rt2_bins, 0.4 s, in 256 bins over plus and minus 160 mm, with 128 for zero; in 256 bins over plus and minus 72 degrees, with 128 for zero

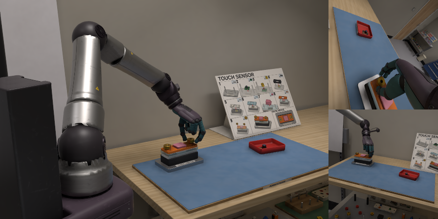R 597 77 100, 0 1 -100, 37 -93 -1, 31, tips 15 24 124, 24 69 125, 7 70 125, -10 42 58, -22 41 52. Base. Camera -451 -729 571, 72 64 -26, 66 -75 -1

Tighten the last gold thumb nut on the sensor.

0 127 128 128 128 128 200 173 128 128 128 128 128 128 128 128 128 128 127 131 128 128 131 128 128 128
